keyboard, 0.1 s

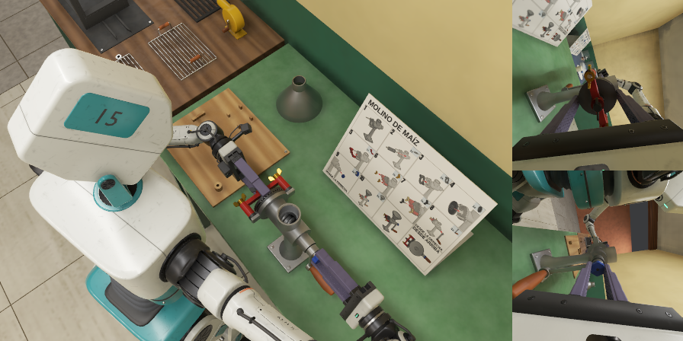R 57 1097 350, -60 0 80, 23 -96 17, 30. L -67 1097 514, 61 0 -80, -8 -99 -6, 90. Base. Camera 2096, -8 88 48, 100 9 0

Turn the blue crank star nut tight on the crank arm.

R> k1 j2 z15 L> x10
